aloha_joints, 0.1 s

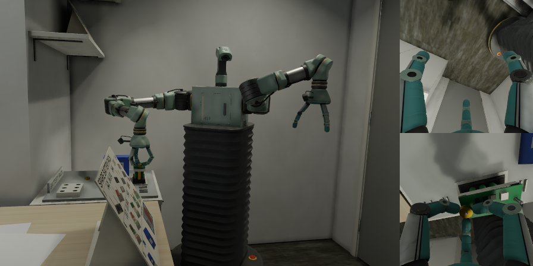R joints 82 57 -92 123 -131 102 45, 405 -267 100, 0 0 -100, -98 18 0, 26, tips 0 -21 132, 18 11 132, -18 10 132. L joints 98 1 66 107 18 143 101, 330 501 334, 0 0 -100, 0 -100 0, 142, tips 0 82 147, 71 -41 147, -71 -41 147. Torso joints 328. Base. Camera 1740 537 470, -93 -35 -13, -36 93 3
[1.717, 0.023, 1.144, 1.866, 0.317, 2.492, 1.764, 1.00, 0.000, 0.082, 0.147, 0.071, -0.041, 0.147, -0.071, -0.041, 0.147, 1.427, 0.996, -1.611, 2.140, -2.283, 1.779, 0.781, 0.18, 0.000, -0.021, 0.132, 0.018, 0.011, 0.132, -0.018, 0.010, 0.132, 0.328, 0.000, 0.000, 0.000]

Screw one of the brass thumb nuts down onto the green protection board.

[1.720, 0.023, 1.144, 1.864, 0.314, 2.492, 1.765, 1.00, 0.000, 0.082, 0.147, 0.071, -0.041, 0.147, -0.071, -0.041, 0.147, 1.531, 0.993, -1.743, 2.142, -2.218, 1.690, 0.141, 0.19, 0.000, -0.021, 0.132, 0.018, 0.011, 0.132, -0.018, 0.010, 0.133, 0.327, 0.000, 0.000, 0.000]
